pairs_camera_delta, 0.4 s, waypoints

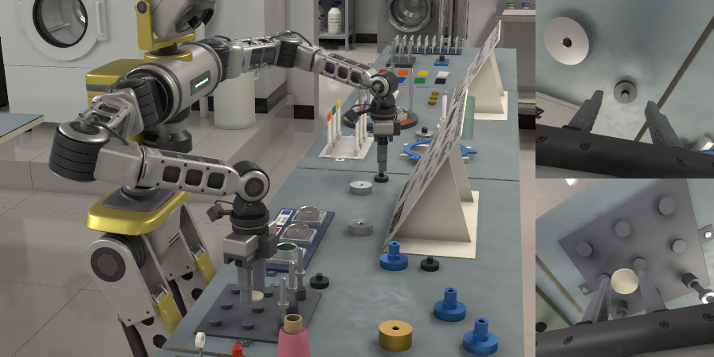R -27 202 1545, 3 95 32, 47 -30 83, 37. L 298 -42 2258, 2 95 32, 7 -32 94, 60. Base. Camera 1567, -2 -95 -32

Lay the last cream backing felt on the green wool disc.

R: position x=+36 y=-55 z=+134 rotation rx=+0.2 ry=-0.1 rz=+0.1 grip=-2 | L: position x=+0 y=+0 z=+0 | base forward=+0 left=+0 turn_left=+0.0
